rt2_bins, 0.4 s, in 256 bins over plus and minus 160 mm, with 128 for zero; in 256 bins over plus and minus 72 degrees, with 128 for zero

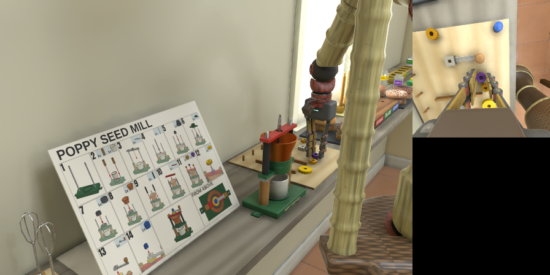R 642 90 39, 0 -1 -100, -64 -77 1, 24. Base. Camera -594 388 564, 93 5 -36, 5 -100 -1

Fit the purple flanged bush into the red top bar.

0 112 139 181 128 128 128 228 128 128 128
